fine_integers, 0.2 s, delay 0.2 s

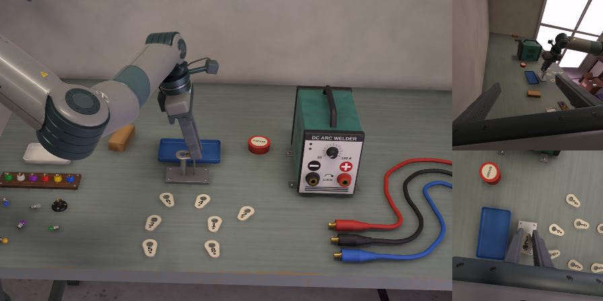R 534 -554 78, 17 -19 -97, -75 -66 0, 21. L 508 -62 313, 32 -87 -37, -82 -45 34, 128. Camera -372 -1409 964, 62 53 -58, 66 -75 3
53429,-55364,7836,27495,-12491,3483,2087,50777,-6221,31311,19062,-8497,9940,12800

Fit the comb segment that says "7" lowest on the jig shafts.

53580,-55529,7536,27488,-12507,3484,1087,50777,-6224,31318,19050,-8497,9953,12800
